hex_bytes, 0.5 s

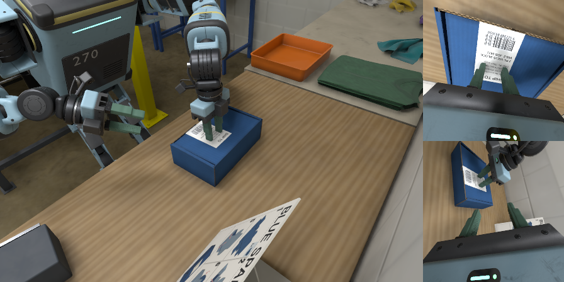R -194 400 510, 92 37 9, 38 -88 -27, 59. L -11 504 587, 5 100 -4, 61 0 80, 35. Base. Camera 595, -2 68 74, 100 4 0

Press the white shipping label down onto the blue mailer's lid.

80080080080080080075977E809804800800800AEA800800800
